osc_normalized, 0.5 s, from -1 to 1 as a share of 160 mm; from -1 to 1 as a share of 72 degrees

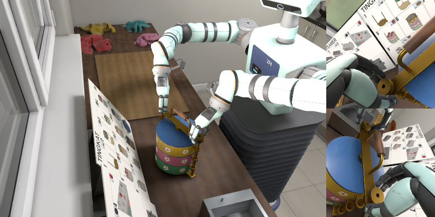R 551 70 214, -2 -1 -100, 29 96 -1, 34, tips 13 16 104, 18 63 105, 4 63 105. L 477 246 213, -1 -1 -100, -89 -45 1, 35, tips 13 -15 104, 18 -63 105, 3 -64 105. Base. Camera 777 778 796, -24 -75 -62, -96 26 5

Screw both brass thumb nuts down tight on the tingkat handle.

[0.002, -0.006, 0.002, 0.005, 0.001, 0.365, 0.14, 0.000, 0.000, 0.000, 0.000, 0.000, 0.000, 0.000, 0.000, 0.000, 0.001, -0.002, 0.003, 0.007, -0.005, 0.344, 0.12, 0.000, 0.000, 0.000, 0.000, 0.000, 0.000, 0.000, 0.000, 0.000, 0.000, 0.000, 0.000]
